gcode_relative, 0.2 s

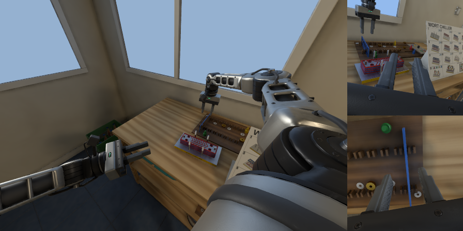R 415 -616 917, 0 1 -100, 94 35 0, 42. L 361 -158 999, -31 -95 1, -95 31 0, 25. Base. Camera 105 -58 1328, 60 -54 -59, -67 -75 0

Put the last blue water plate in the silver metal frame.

T1 G91 G1 X4.4 Y-9.8 Z0.7 A0.2 B-0.3 C-5.1 S42.2
